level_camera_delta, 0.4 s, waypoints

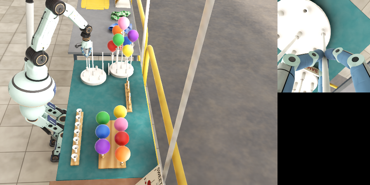R -334 1245 1895, -2 100 2, -18 -2 98, 2, tips 0 -8 146, 9 5 146, -8 4 146. Base. Camera 1435, 5 65 76, 100 -8 0

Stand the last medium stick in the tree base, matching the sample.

R500500500500500500505t500496500i503501500m497502500
